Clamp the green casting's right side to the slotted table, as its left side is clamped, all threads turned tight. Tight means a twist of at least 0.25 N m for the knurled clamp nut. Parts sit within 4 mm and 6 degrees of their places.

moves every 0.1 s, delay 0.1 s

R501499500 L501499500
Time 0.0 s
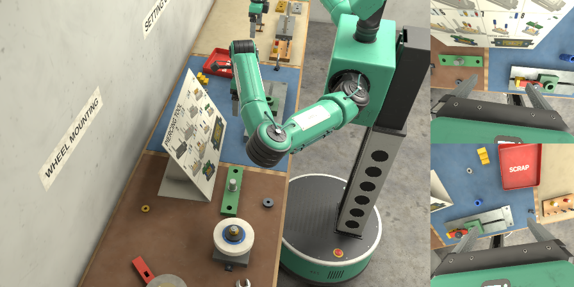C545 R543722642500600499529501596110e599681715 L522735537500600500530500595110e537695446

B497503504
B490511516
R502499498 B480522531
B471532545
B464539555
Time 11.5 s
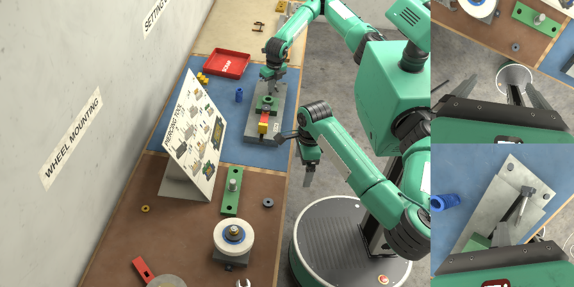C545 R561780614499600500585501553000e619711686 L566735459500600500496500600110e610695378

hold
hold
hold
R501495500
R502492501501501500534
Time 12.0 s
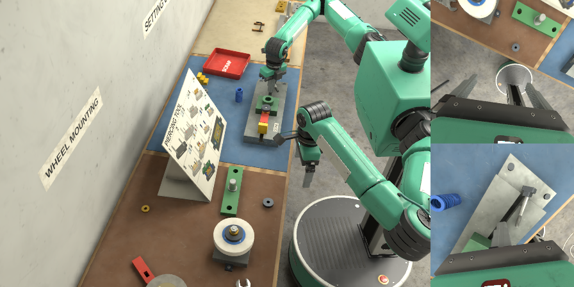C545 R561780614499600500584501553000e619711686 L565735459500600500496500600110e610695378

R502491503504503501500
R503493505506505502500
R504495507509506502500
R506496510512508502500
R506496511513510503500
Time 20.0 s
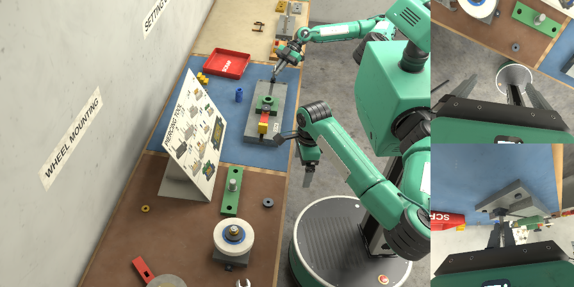C545 R566776641439555443569500427009e693738677 L565735459500600500496500600110e610695378

R501500499
R501501499
R501502500
R501503500
R501504499
R501504499
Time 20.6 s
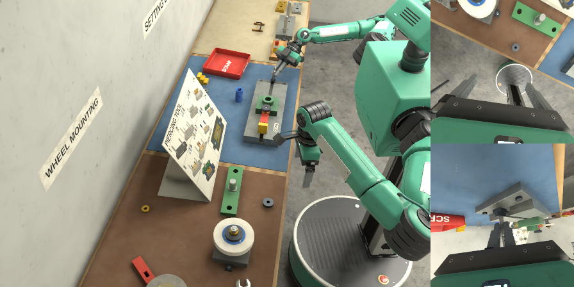C545 R566778641439555443569500427009e693739677 L565735459500600500496500600110e610695378

R501503500
R501501500500500501521
hold
R502499499
hold
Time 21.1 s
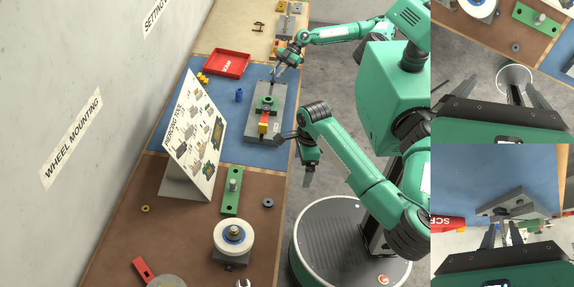C545 R566779641439554443569501427030e693739677 L565735459500600500496500600110e610695378

R501499499500500499500
R501499499501500498500
R501499499504500496500
R500499500507500493500
R500499499510500490500
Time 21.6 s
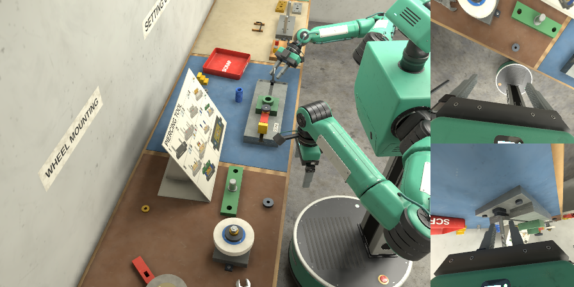C545 R567779641441559445569501427030e692737678 L565735459500600500496500600110e610695378

R500499499513501487500e477475514
R500499499515501485500
R500499500516500484500
R501499500515500484500
R501499500515500484500
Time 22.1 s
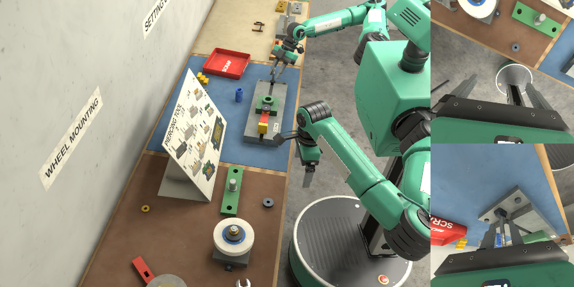C545 R566779640457581461569501427030e680724685 L565735459500600500496500600110e610695378

R501499500515500484500
R501499500516500484500
R501500500515500484500
R501499499514500486500
R502499499512500488500
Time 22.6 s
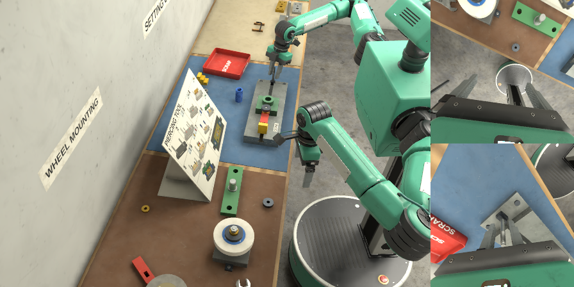C545 R566779640484598486569501428030e658717690 L565735459500600500496500600110e610695378

R502499500508500491500
R501499500505500494500
hold
hold
hold
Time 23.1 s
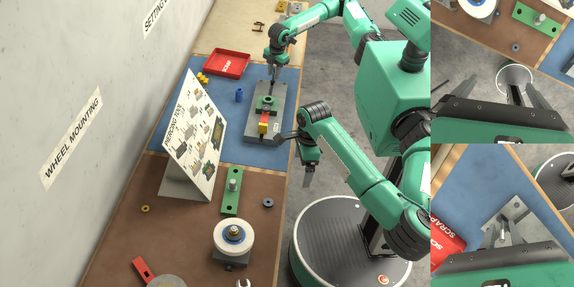C545 R566780640499600500569501428030e646716690 L565735459500600500496500600110e610695378

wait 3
R501499500500500500470
hold
hold
R501499499
hold
R501500497
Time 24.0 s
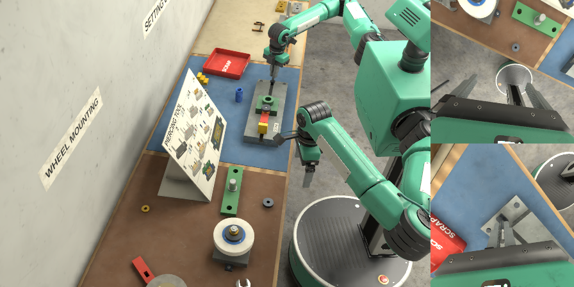C545 R566780640499600500569500428009e646716690 L565735459500600500496500600110e610695378

R500500495500499500500
R499500492
R498500488500499500500
R498500485
R497500482
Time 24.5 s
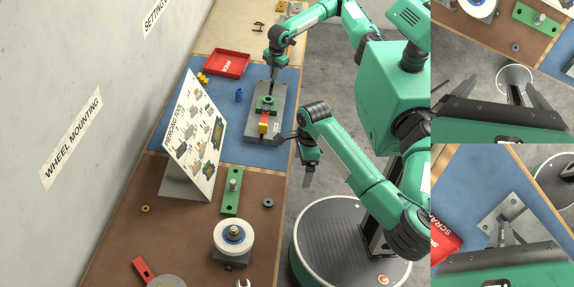C545 R566780636499600500570500429009e643715690 L565735459500600500496500600110e610695378

R496500478
R495500474
R495500472
R494500471e469494494 Le499500501
R494500471
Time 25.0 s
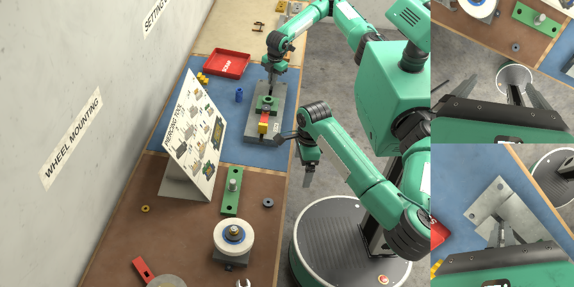C545 R563780624500600500570500429009e631714689 L565735459500600500496500600110e610695378

R494500472
R495500473
R495500475
R496500479
R498500485
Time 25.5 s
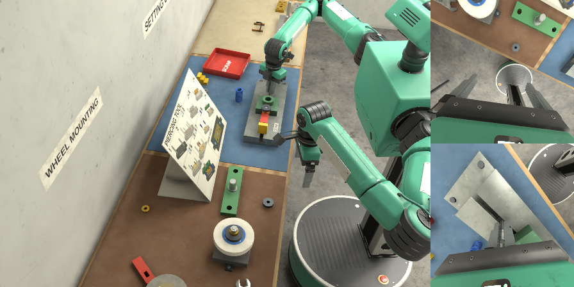C545 R560780610500600500570500429009e616712685 L565735459500600500496500600110e610695378

R499500491
R500500496
hold
hold
R501500500500500500514
hold
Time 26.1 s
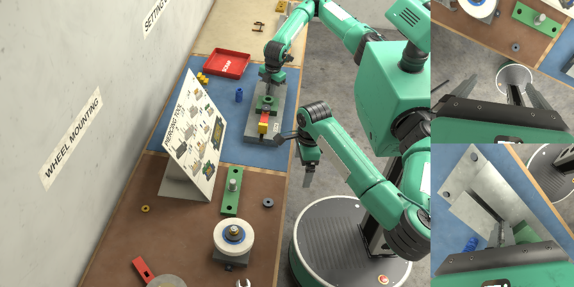C545 R559780606499600500570500429009e612711683 L565735459500600500496500600110e610695378

hold
hold
R501498500
R501493500
R500486500
R500474500
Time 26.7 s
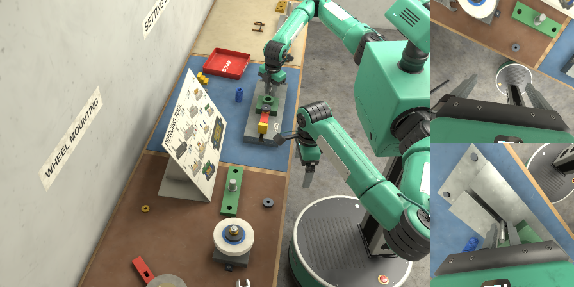C545 R559779606500600500570500429023e612711683 L565735459500600500496500600110e610695378

R498465500500499500500
R493465502500495500500
R485473504500492500500
R475484506500488500500
R466494508500483500523e483493492
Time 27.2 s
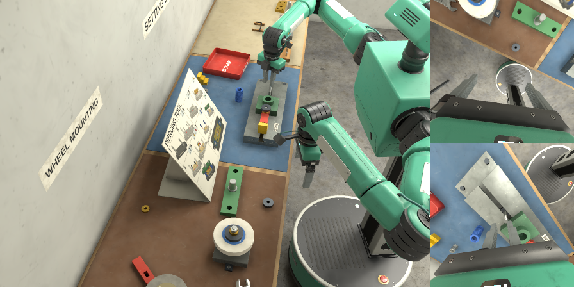C545 R555764607499600500575500433023e611708683 L566735459500600500496500600110e610695378

R456499512501478500500
R448499514501474500500
R442500515500471500500
R440500515500470500500
R439500516500470500500e466497478
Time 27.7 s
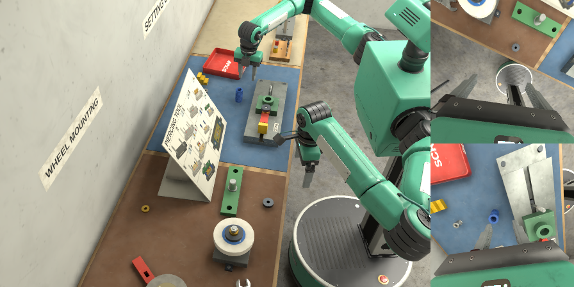C545 R531762613500600500595500470046e600706677 L565735459500600500496500600110e610695378

R441503515500470501500e466497476
R444509514500472501500
R451516513501475501500
R460522511501480501500
R469523508500485501500
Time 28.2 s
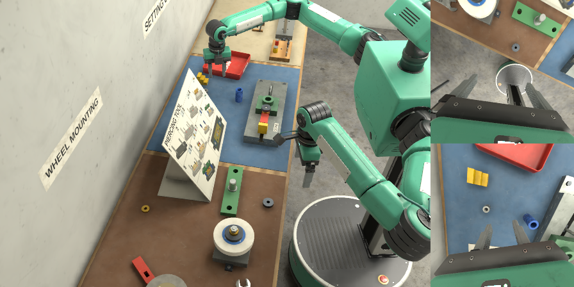C545 R500766621501600500598499522046e583706665 L565735459500600500496500600110e610695378

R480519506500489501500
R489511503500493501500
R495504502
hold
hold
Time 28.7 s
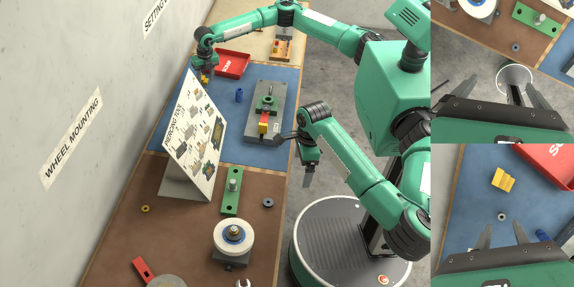C545 R489774624500600499592500539046e576710659 L565735459500600500496500600110e610695378

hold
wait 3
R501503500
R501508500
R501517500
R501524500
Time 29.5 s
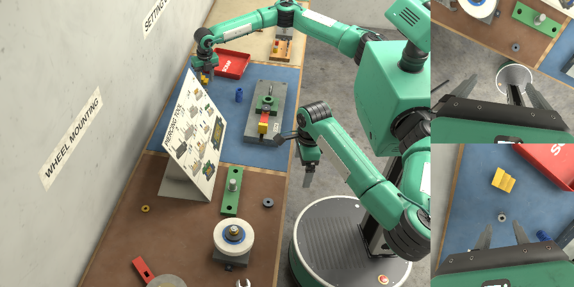C545 R489776624500600500592500539046e576711659 L565735459500600500496500600110e610695378

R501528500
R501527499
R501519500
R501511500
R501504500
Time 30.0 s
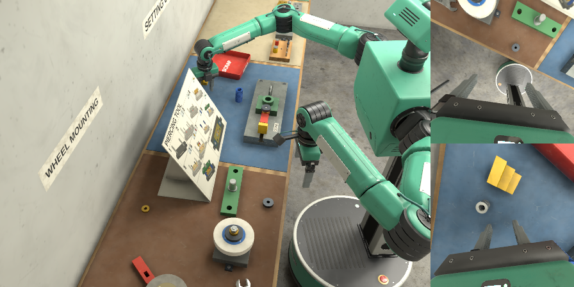C545 R489790624500600499592500539046e575717658 L565735459500600500496500600110e610695378

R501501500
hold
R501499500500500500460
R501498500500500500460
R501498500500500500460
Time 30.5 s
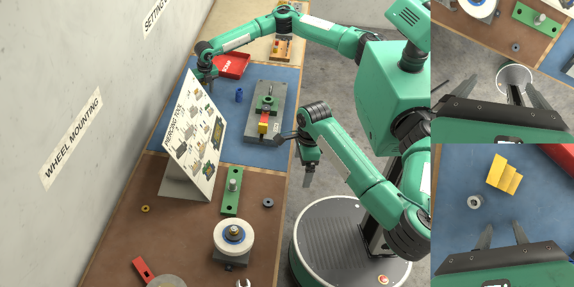C545 R489791624500600500592500538045e575718657 L565735459500600500496500600110e610695378

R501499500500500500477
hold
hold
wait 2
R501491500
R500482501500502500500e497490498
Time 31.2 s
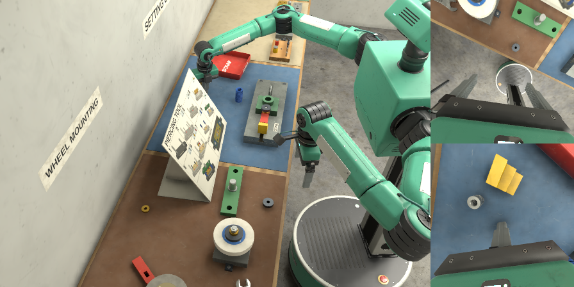C545 R489791624500600500592500539000e575718657 L565735459500600500496500600110e610695378

R496469503500506500500
R492459506501511500540
R487457510501518500540
R484462513500523500540
R481476514500526500523
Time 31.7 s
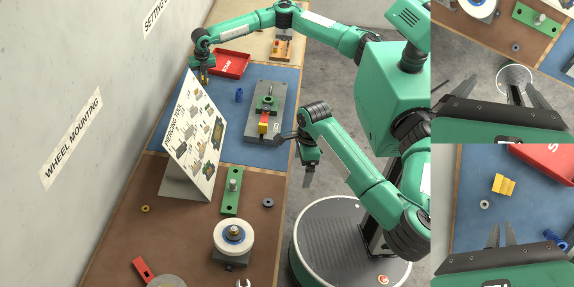C545 R485775627500600500597500523023e574710656 L565735459500600500496500600110e610695378

R480490516500528501500
R482504514500525501500
R486512512501520500500
R491513508501514500500
R495510504500508501500
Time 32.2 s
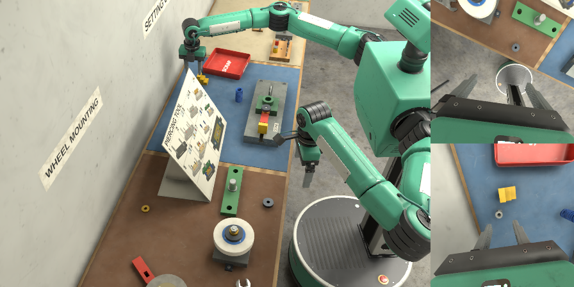C545 R475772634500600500597500478046e567710648 L565735459500600500496500600110e610695378

R499505502500503501500
hold
hold
hold
hold
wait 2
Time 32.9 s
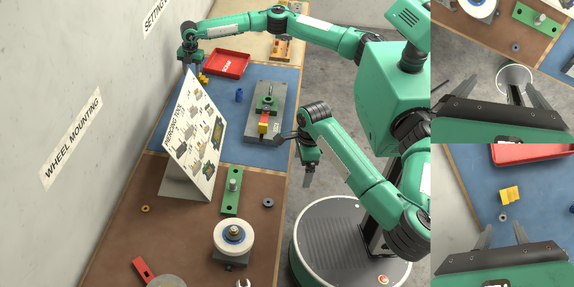C545 R473775635500600500596500471046e566712647 L565735459500600500496500600110e610695378

R501502500
R501508500
R502517499
R502524499
R502527500
R502526500
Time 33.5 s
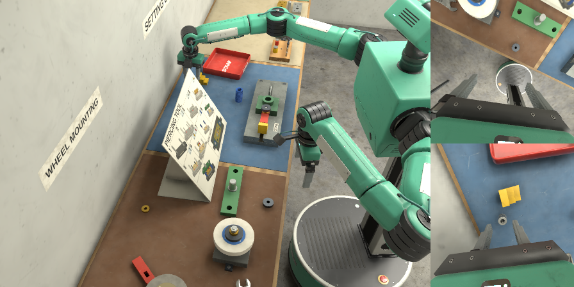C545 R473782635500600500596500471046e566715646 L565735459500600500496500600110e610695378

R502520500
R501512500
R501504500
hold
R502499500500500500460
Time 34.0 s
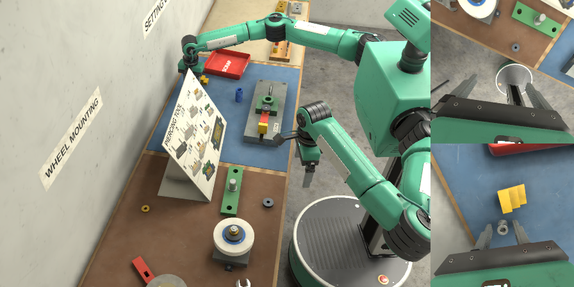C545 R473791635500600500596500470046e565720645 L565735459500600500496500600110e610695378

R502499500500500500460
R501499500500500500462
hold
hold
hold
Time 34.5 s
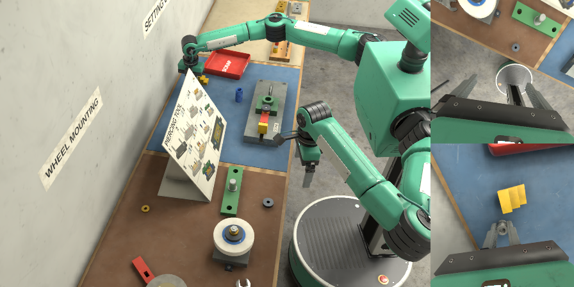C545 R473791635500600500596500470022e565720645 L565735459500600500496500600110e610695378

R502491499
R502482499
R506468498
R512457496
R522449493e514472519
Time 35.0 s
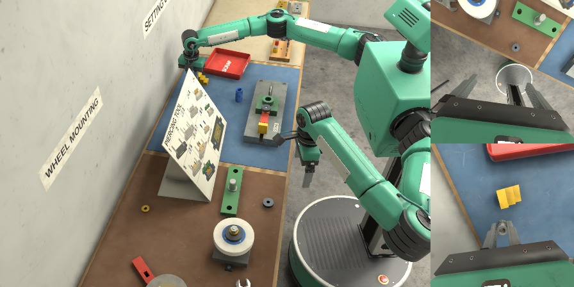C545 R475782634500600500596500471022e567716647 L565735459500600500496500600110e610695378

R532448489
R544453485500499500500
R554463482500498499500
R562476479499498499500
R565489478499498499500
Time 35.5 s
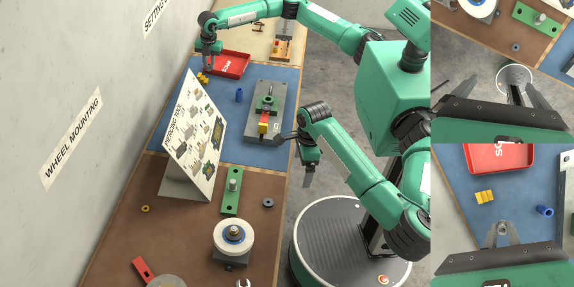C545 R496758627499600501596501472022e581704663 L566735459500600500496500600110e610695378

R567497477 L501499500
R567499476499498499500e531500521
R567499476
R567499477499498499500
R563500478500498499500
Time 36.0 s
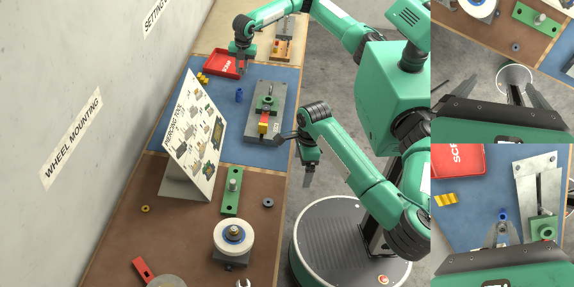C545 R531757615499600500597501475022e600704677 L566735459500600500496500600110e610695378

R558500479500498499500
R548500483
R537500487499499499500e511498504
R526500491e507497502
R516499494e503499501
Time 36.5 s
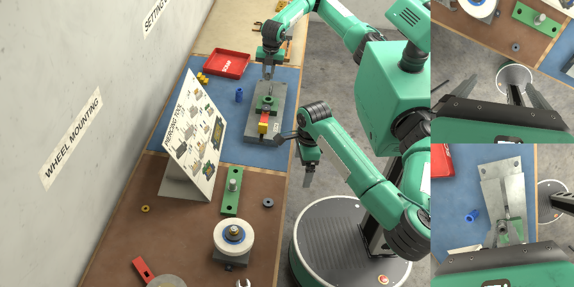C545 R556757607499600500598501478022e611705682 L565735459500600500496500600110e610695378

R508500497e500501500
Re499501500
hold
hold
R502499500
hold
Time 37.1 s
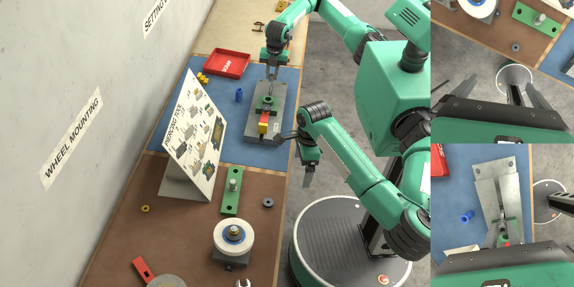C545 R559757606500600500598500478022e612705683 L565735459500600500496500600110e610695378

hold
hold
R501502500
R501506500
R501511501
R501514501
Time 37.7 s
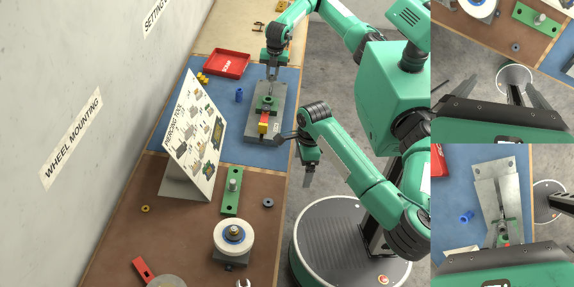C545 R559759606500600500598500478022e612706683 L565735459500600500496500600110e610695378

R501516501
R501517500
R501519500
R501521500
R501523500
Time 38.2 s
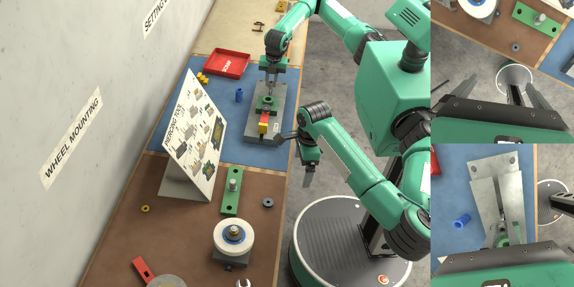C545 R559767606500600500598500478022e612709683 L565735459500600500496500600110e610695378

R502523500
R501520500
R501516500
R501511500
R501505500
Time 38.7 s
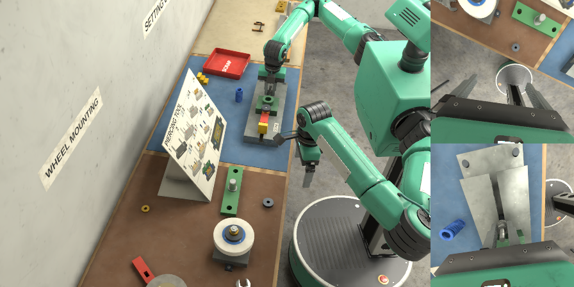C545 R559780606500600500598500478022e611712683 L565735459500600500496500600110e610695378

hold
hold
hold
R501500500501500500514
hold
R501499499
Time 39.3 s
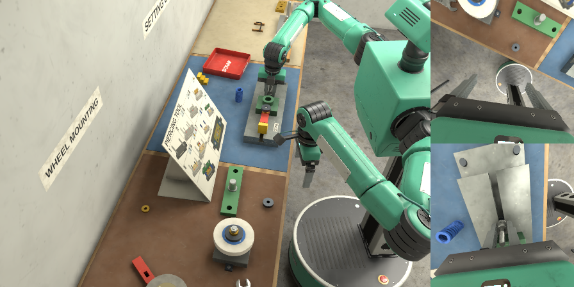C545 R559781606500600500598500478030e611712683 L565735459500600500496500600110e610695378

hold
R501495500
R501489500
R501477500e501491500
R501464500
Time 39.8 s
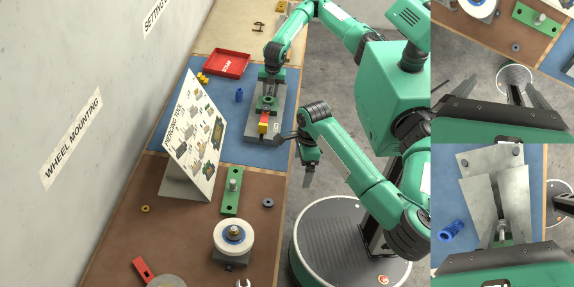C545 R559779606500600500598500478036e611712683 L565735459500600500496500600110e610695378

R500457500500499500500
R497460502500497500500
R491471505500494500500
R483485510500489500500
R472495516500483500500
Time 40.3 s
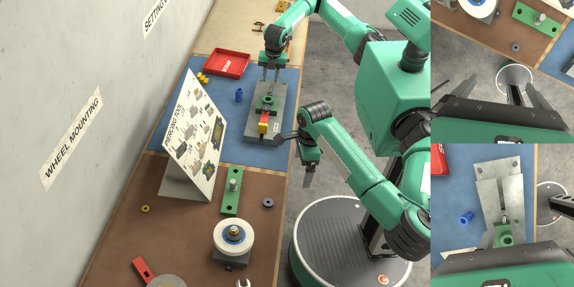C545 R557761607500600500599500483036e612707683 L566735459500600500496500600110e610695378

R463501522500477499500
R455505526500472499524e486497494
R447507530500468500500
R442508533500465501500
R441510534500464501500
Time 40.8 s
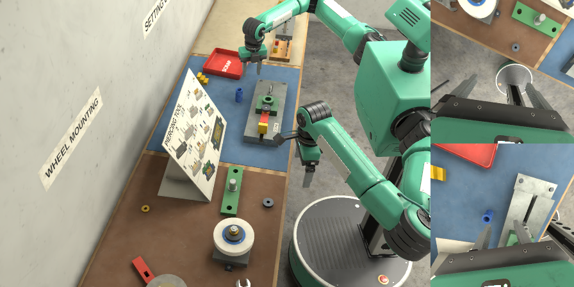C545 R535761619501600500596499527059e606706681 L565735459500600500496500600110e610695378

R441511534500463500500
R441511534501463500500e466499479
R443510532501465501500
R448509530500468501500
R455509526500471501500
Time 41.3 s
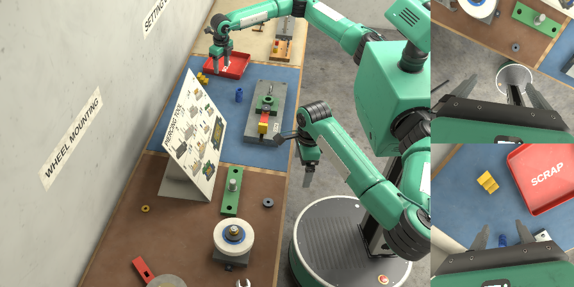C545 R507767636501600500564499577060e591707671 L565735459500600500496500600110e610695378

R463508521501476501500
R473506515501483501500
R483503509500490501500
R492501505500494501500
hold
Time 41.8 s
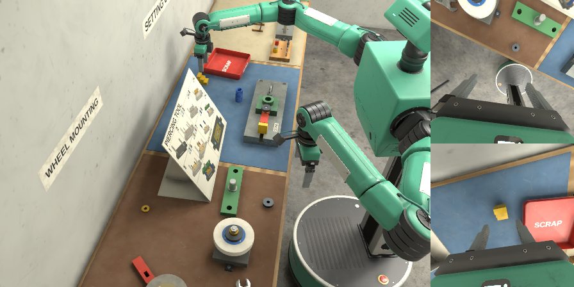C545 R486771647501600500526500597060e578710661 L565735459500600500496500600110e610695378

hold
hold
hold
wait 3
R500502499
R499506499
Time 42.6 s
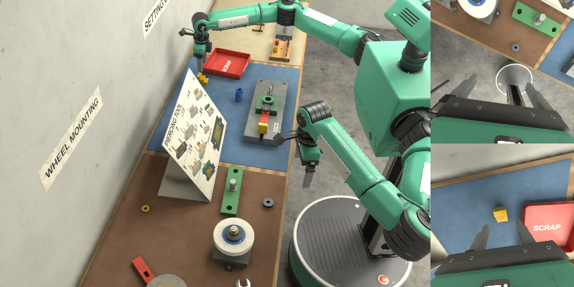C545 R485772648500600500522500597060e578710660 L565735459500600500496500600110e610695378

R499512499
R500519499
R500525499501501500500
R500528499
R500527499
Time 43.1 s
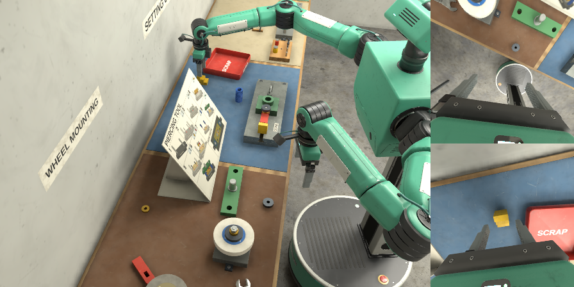C545 R484778647500600500522500597060e576714659 L565735459500600500496500600110e610695378

R501522499
R501514499
R502508500
R501503500
hold
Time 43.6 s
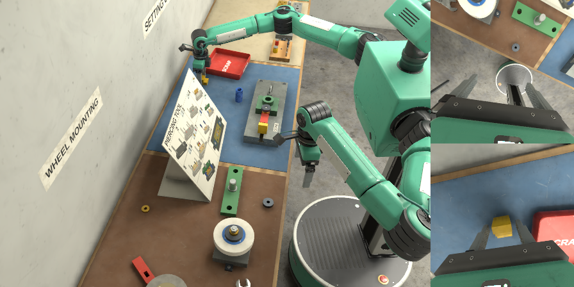C545 R483791647500600500523499597060e575718658 L565735459500600500496500600110e610695378

hold
R501498500500500500460
R501498500500500500460
R501499499500500501460
R502499499500500501490
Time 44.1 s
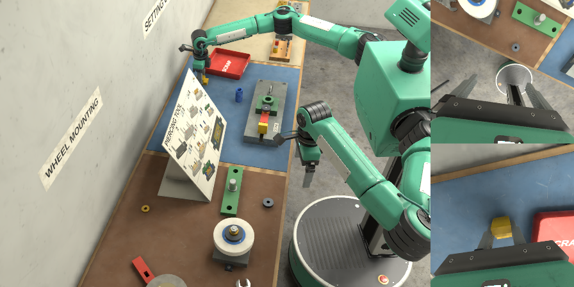C545 R483791647500600500523500597036e575719658 L565735459500600500496500600110e610695378

R502499499500500500490
R501499500500500500490
hold
hold
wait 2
R501493500
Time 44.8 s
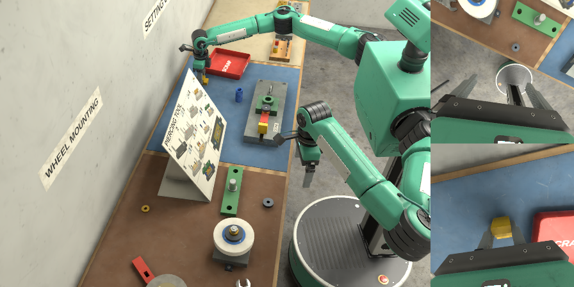C545 R483791647500600500523500597036e575719658 L565735459500600500496500600110e610695378

R502484499
R505469498500502500500
R510457496500505500500e507480506
R519456493500510500500e514480513
R529463491500515500500e520483518
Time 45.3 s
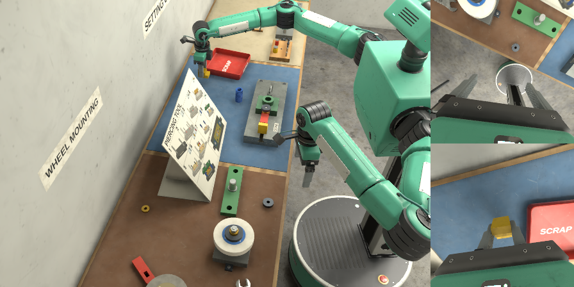C545 R486778646500600500528500596036e578713661 L565735459500600500496500600110e610695378

R539476488500522500500
R548487485500527500500
R556495482500531500500
R561498480499534500500
R564500479499535500500
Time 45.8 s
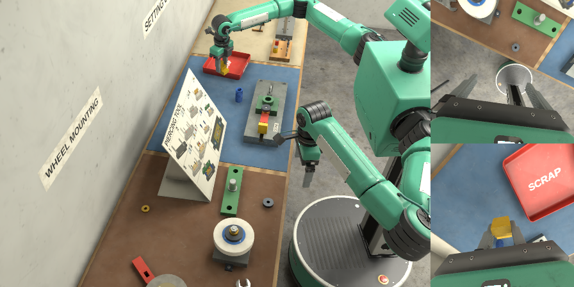C545 R510770639500600501568500573036e594708674 L565735459500600500496500600110e610695378

R565500479500536500500e539502520
R565500479500536500500e536502516
R564500479500535500500e534503513
R559501480499533500500
R553501482499530500500
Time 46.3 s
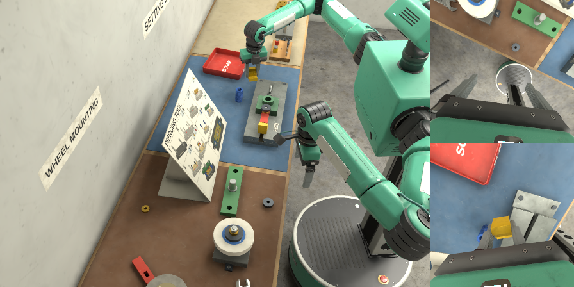C545 R540771630499600501597501523036e616710685 L566735459500600500496500600110e610695378

R544501485499525499500
R535500488500519499500
R523500492500513500500
R514500495500508500500
R507499498
